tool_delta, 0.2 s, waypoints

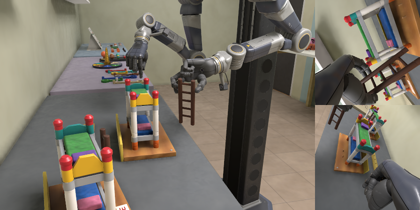R -72 241 1122, 0 100 -1, -31 -1 -95, 0, tips 21 44 80, 17 48 125, 6 43 74, -10 40 66, -22 39 59. L 82 217 809, -37 30 -88, 92 0 -39, 47, tips 14 -9 124, 24 -71 125, 6 -70 125, -10 -43 56, -22 -42 51. Base. Camera 426, 0 32 95, 100 1 0

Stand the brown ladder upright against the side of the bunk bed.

R500500500t501500500i500500500m500500500r500500501l500500500 L496486494515491503485t502479498i499510498m500510497r500500500l500500500 B500500500
